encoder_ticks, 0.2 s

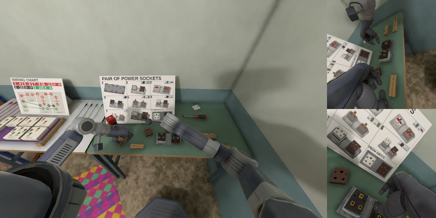R joints 3 51 -70 82 15 -83 62, 519 62 116, 0 0 -100, 100 9 0, 11, tips 15 28 125, 15 65 125, 6 43 73, -10 41 64, -22 40 58. L joints 95 56 -92 110 80 -70 -40, 384 281 132, 0 0 -100, -64 77 0, 4, tips 17 -33 107, 18 -61 108, 6 -43 74, -10 -40 66, -21 -39 60. Torso joints 628. Base. Camera 114 17 692, 70 12 -70, 17 -99 0
2085,2631,1256,2986,2224,1108,2748,11,15,28,125,15,65,125,6,43,73,-10,41,64,-22,40,58,3134,2680,1001,3301,2953,1250,1595,4,17,-33,107,18,-61,108,6,-43,74,-10,-40,66,-21,-39,60,628,0,0,2048

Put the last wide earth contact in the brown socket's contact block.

2209,2604,1237,3075,2235,1098,2685,11,15,28,125,15,65,125,6,43,74,-10,41,65,-22,40,58,3135,2679,999,3300,2952,1251,1593,4,17,-33,107,18,-61,108,6,-44,74,-10,-40,66,-21,-39,59,629,0,0,2048
